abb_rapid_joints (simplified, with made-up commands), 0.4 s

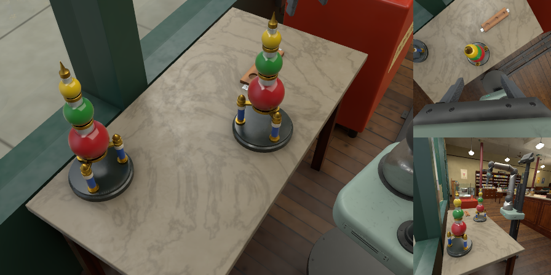R joints -14 -10 -1 98 -5 83 29, 403 64 500, 17 -5 -98, -27 -96 0, 80. Torso joints 439. Base. Camera -106 814 1085, 49 -41 -77, -67 -74 -3
MoveAbsJ [-14.5,-9.6,-1.2,97.7,-5.2,82.8,28.9], v10, fine, tool0;
g_MoveTo 79.8;
Set_torso [438.7];
Set_base [0.0,0.0,0.0];

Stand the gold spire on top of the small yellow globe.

MoveAbsJ [-14.4,-11.8,-1.0,99.6,-5.2,83.4,29.0], v50, fine, tool0;
Set_base [0.0,-0.2,0.0];
